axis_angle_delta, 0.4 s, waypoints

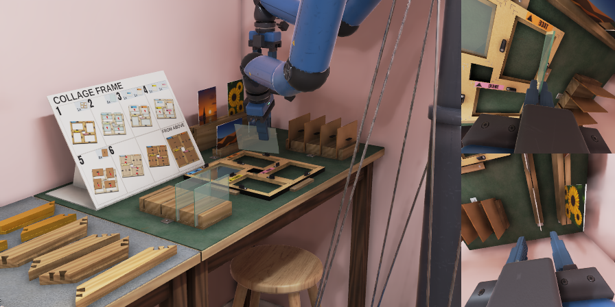R 627 -349 229, 1 0 -100, 100 0 1, 43. L 470 -113 92, 7 -33 -94, 20 -92 34, 6. Base. Camera -549 1426 614, 57 -77 -30, -81 -59 -1

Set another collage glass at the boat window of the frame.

right position: 0.0 0.0 0.0
left position: 0.0 0.0 -2.1; rotation: 0.00 -1.00 0.02 0.6; gripper: 0.1
base: 0.0 0.0 0.0
